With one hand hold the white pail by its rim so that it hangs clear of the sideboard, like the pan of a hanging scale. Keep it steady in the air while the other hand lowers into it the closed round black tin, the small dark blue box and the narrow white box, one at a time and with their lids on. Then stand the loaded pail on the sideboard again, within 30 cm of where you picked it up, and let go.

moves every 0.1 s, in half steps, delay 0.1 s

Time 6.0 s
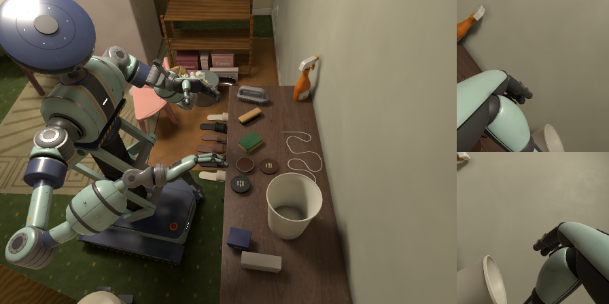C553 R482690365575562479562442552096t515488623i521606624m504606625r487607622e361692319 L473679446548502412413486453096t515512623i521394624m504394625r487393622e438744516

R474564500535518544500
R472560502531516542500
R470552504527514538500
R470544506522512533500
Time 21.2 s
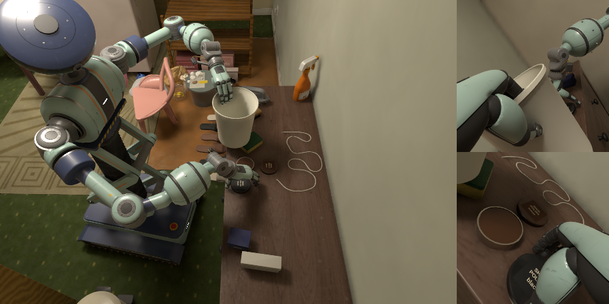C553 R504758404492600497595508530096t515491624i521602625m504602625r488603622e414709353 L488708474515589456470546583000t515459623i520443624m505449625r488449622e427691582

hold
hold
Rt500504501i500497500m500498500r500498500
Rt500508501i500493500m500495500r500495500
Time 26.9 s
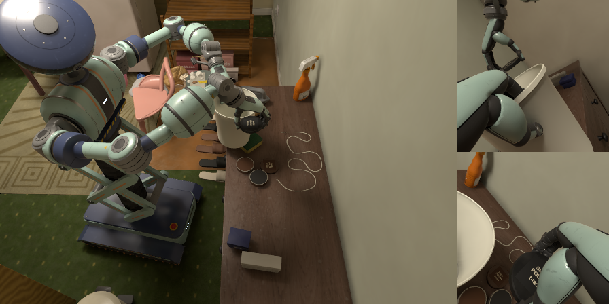C553 R513693420498600493597504525068t515506624i521591625m504588625r487583622e423664372 L488708474515589456470547583000t516459623i521443624m507449625r487449621e427691582

R510600463503526486500
R506602470503524486500 Lm498511493
R504604474503524486500
R504602474503522486500
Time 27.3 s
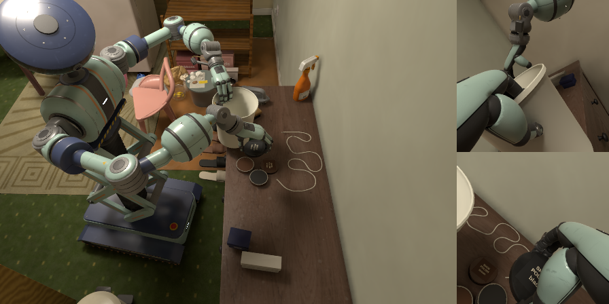C553 R516714411508600495599492507068t515506624i521591625m504588625r487583622e420673362 L488708474515589456470547583000t516459623i521443624m505449625r487449622e427691582

R504598476503520486500e508560499 Lm503508496
R503578482501518490500
R499554488502512494500
R498526496500506496500 Lm501510494
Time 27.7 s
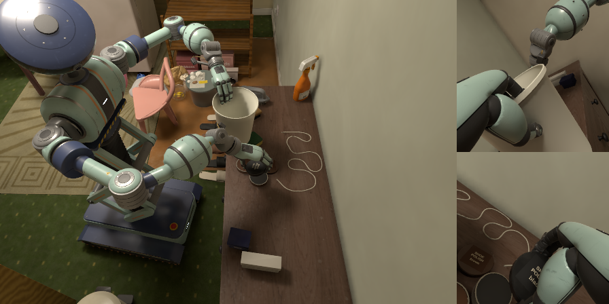C553 R518734406517598495598483491068t515506624i521591625m504588625r487583622e420684358 L488708474515589456470546583000t515459623i521443624m504449625r487449622e427691582

R496508498
hold
hold
R499516510500496500500
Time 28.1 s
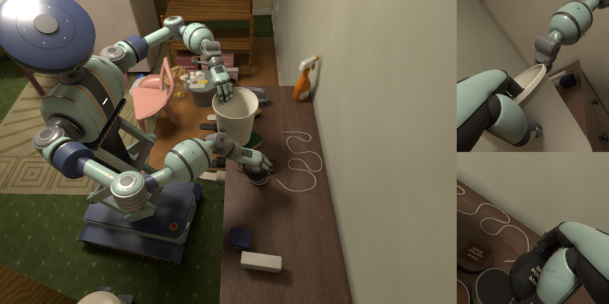C553 R519738405518598494598481489068t515506624i521591625m504588625r487583622e420686358 L488708474515589456470546583000t515459623i521443624m503450625r487449622e427691582

R501536520500492500500
R502550526500490500500
R504552526500492500500
R501548520500494500500e516532531
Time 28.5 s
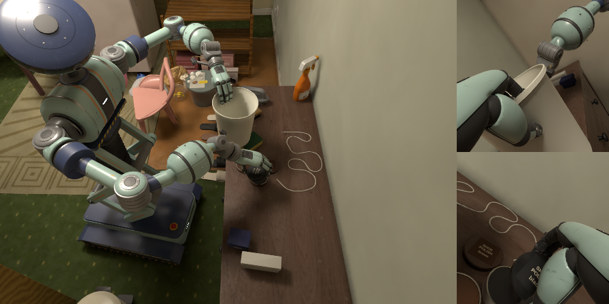C553 R519743408518598495598481492068t515506624i521591625m504588625r487583622e421690360 L488708474515589456470546583000t515459623i521443624m503450625r487449622e427691582

R499540516500494500500e514526529
R496528506
R496520504
R496518502
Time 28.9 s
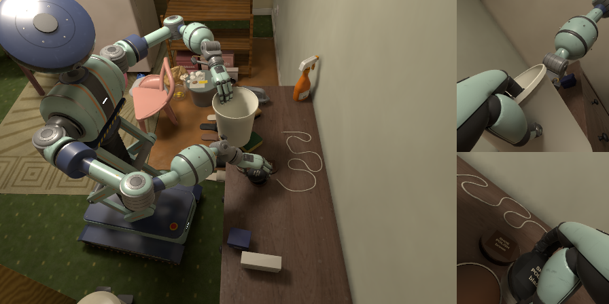C553 R520753412518598496598482497068t515506624i521591625m504588625r487583622e422694363 L488708474515588456470547583000t515459623i521443624m503450625r487449622e427691582

R498514502
R500506500
R502500500
R504498500
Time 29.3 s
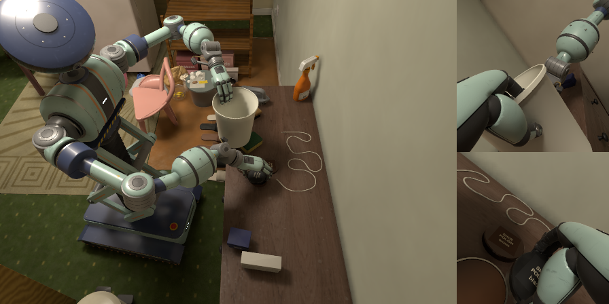C553 R521756412518598496598482497068t515506624i521591625m504588625r487583622e422696363 L488708474515589456470546583000t515459623i521443624m503450625r487449622e427691582

R504498502
hold
Rt502511500i500490500m499499499
Lt497483492
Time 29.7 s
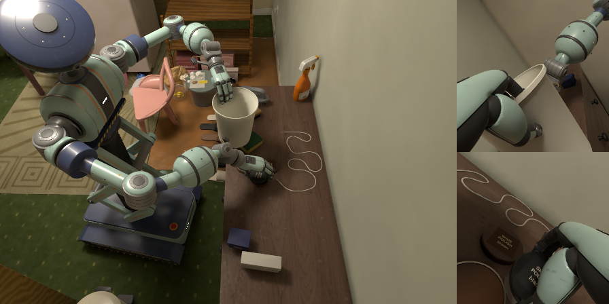C553 R522756412518598496598482497068t515506624i521591625m504588625r487583622e423696365 L488708474515589456470546583000t515459623i521443624m503450625r487449622e427691582

hold
R496500500t501508500i499492500
R498500500t500503500i500497500
R500498500t499500500i500501500m500501500
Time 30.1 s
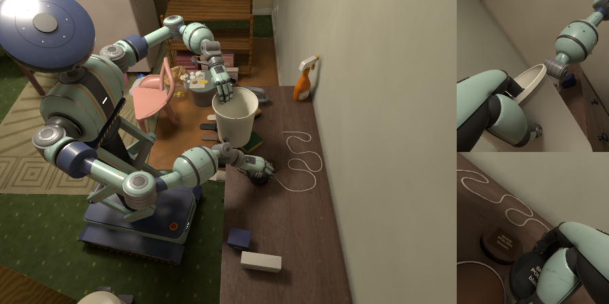C553 R522756412518598496598481497068t516506624i522591625m503587624r487583622e423696365 L488708474515589456470546583000t515459623i521443624m503450625r487449622e427691582

R502498500t500499500r500501500
R502498502i500501500m500502500r500502500
R502498502t500499500m500502500
R502498502t500497500i500503500m500504500r500504500
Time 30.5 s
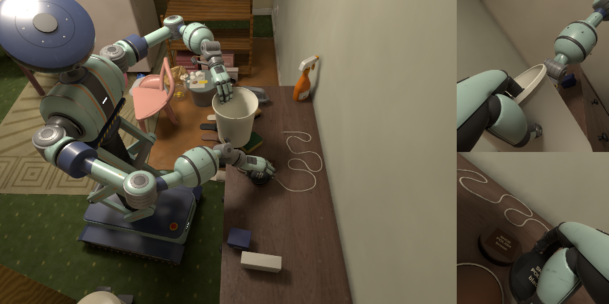C553 R524756411518598496598482497072t515504624i522592625m503588624r487584622e423696365 L488708474515589456470546583000t515459623i521443624m503450625r487449622e427691582

R502498500t500493500i500507500m501507500r500509500
R502498500t500490500i499508501m501509501r500513500
R500498500t500493500i499504500r500511500
R498498502
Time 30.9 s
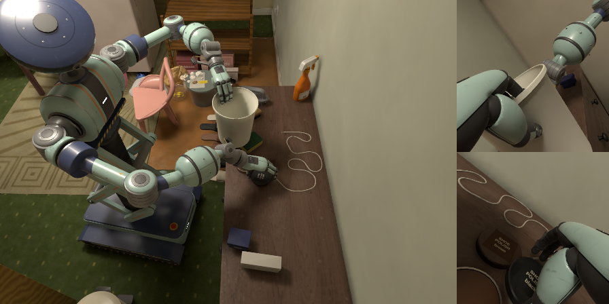C553 R525756411518598496598482497086t515497624i522600625m504595625r487593622e424696366 L488708474515589456470546583000t515459623i521443624m503450625r487449622e427691582

R490490501500500502500
R484482501500500506500m500501500r500501500
R488482499503500510500i500504498
R494488500503500514500
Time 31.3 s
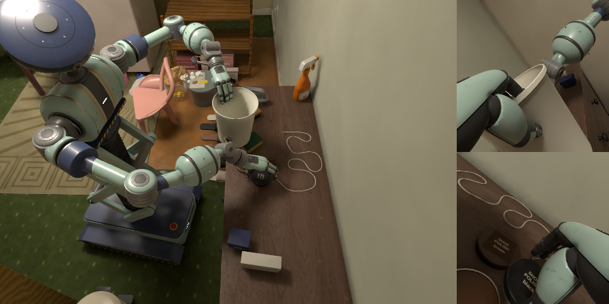C553 R524755411516599496599483497089t515494624i521596627m504599625r487599622e424695366 L488708474515589456470546583000t515459623i521443624m503450625r487449622e427691582

R498490500501500516500
R498490502501500518500
R496490502503500518500
R496492500503500516500
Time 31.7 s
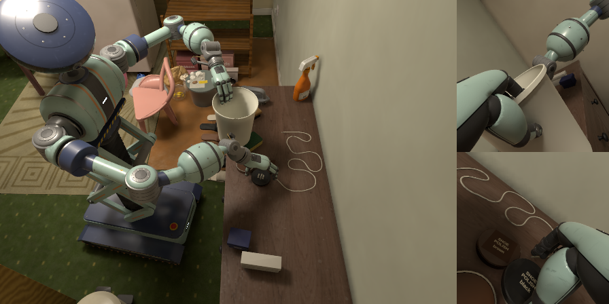C553 R524753411505600498600495497089t515494624i521596627m504599625r487600622e426693369 L488708474515589456470546583000t515459623i521443624m503450625r487449622e427691582

R496492500503500514500
R494492500501500514500
R494494500
hold
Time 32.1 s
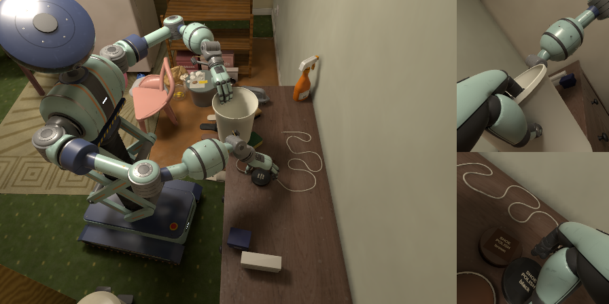C553 R524751411494600500600506497089t515494624i521596627m504599625r487600622e427692373 L488708474515589456470546583000t515459623i521443624m503450625r487449622e427691582

R494496500500500500500
hold
hold
Rm500501500r500501500
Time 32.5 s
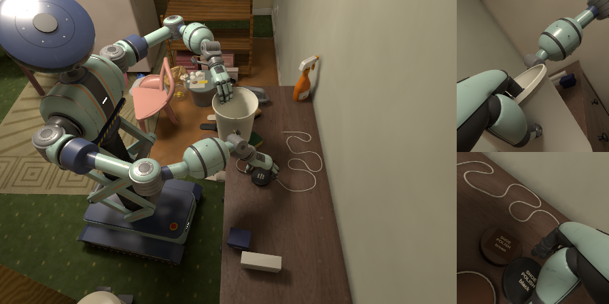C553 R524751412493600500600507497089t515494624i521596627m504599625r487600622e428692374 L488708474515589456470546583000t515459623i521443624m503450625r487449622e427691582

R498502500
R500504500
R500506502
R500506502
R498508502
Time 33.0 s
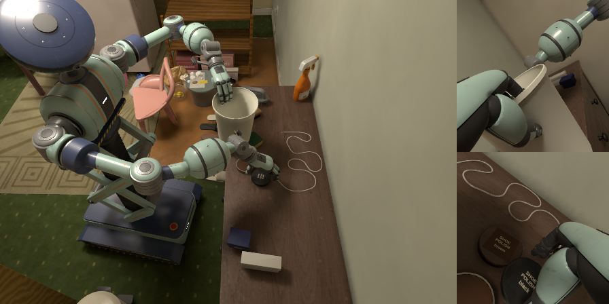C553 R525752411493600500600507497089t515494624i521596627m504600625r487600622e428693375 L488708474515589456470546583000t515459623i521443624m503450625r487449622e427691582

R496510500
R494510500
R492510501
R492508503
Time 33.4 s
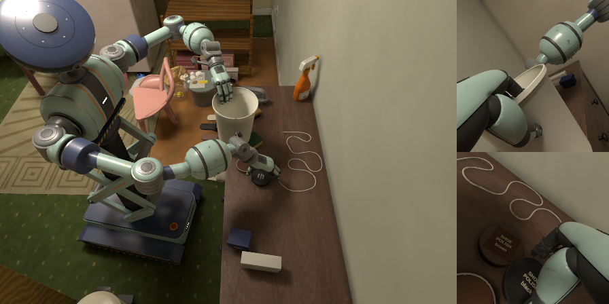C553 R525755411493600500600507497089t515494624i521596627m504600625r487600622e428694376 L488708474515589456470546583000t515459623i521443624m503450625r487449622e427691582

R494508500
R494508500
R494508500 Lt497483493m502511494
R494508500
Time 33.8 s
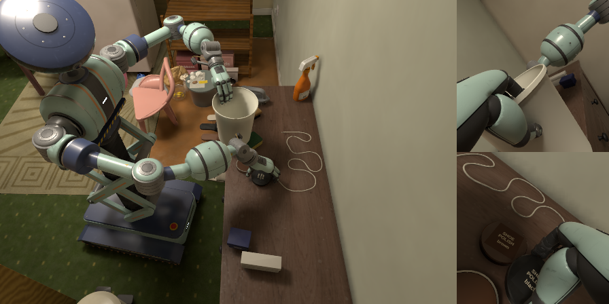C553 R525757412493600500600507497089t515494624i521596627m504600625r487600622e428695376 L488708474515589456470546583000t515459623i521443624m503450625r487449622e427691582

R494508500
R492510501
R492496501 L496498500
Ri501505498m500501500
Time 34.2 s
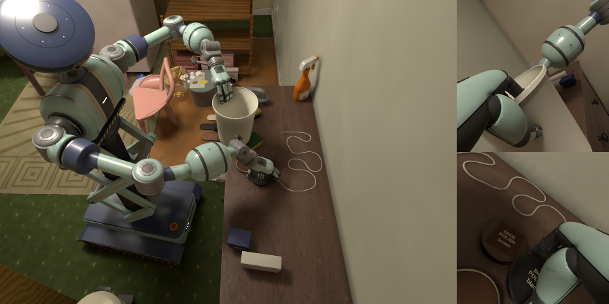C553 R526758411493600500600507497089t515494624i520596627m504600625r487600622e428696377 L488708474515589456470547583000t515460623i521443624m502451624r487450621e427691582

Ri501506498
Ri500505498
hold
hold
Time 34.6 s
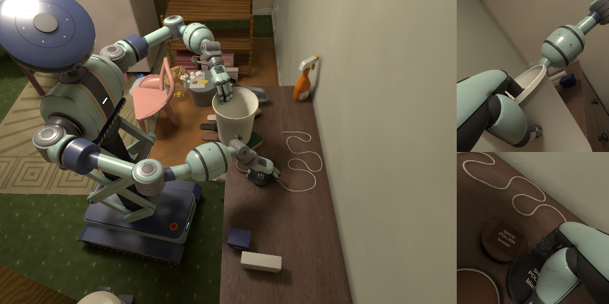C553 R525758411493600500600507497090t515494624i521597627m504601625r487600622e428696376 L488708474515589456470546583000t515460623i521443624m502451624r487450621e427691582

Li500510496m503511493
Rt500502500i501506498m500498500r500499500
Rt500506500i501502498m500495500r500496500
Rt500509500i500499499m500491500r500492500 Lm499509494
